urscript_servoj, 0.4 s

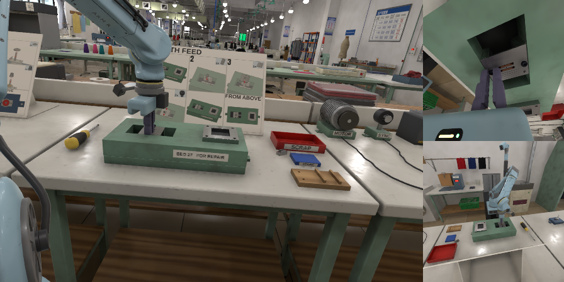R joints -33 44 -53 102 24 66 43, 568 -19 76, 0 0 -100, 99 -15 0, 7. Torso joints 436. Base. Camera -56 -173 298, 93 -1 -36, 3 -100 8
servoj([-0.5727, 0.7656, -0.9289, 1.7821, 0.4179, 1.1456, 0.7493])
rq_move(229)
set_torso([0.436])
set_base([0.000, 0.000, 0.0000])

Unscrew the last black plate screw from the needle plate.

servoj([-0.4144, 0.6558, -0.6470, 1.7851, 0.2227, 1.0142, 0.0351])
rq_move(253)
set_base([0.000, 0.000, -0.0001])
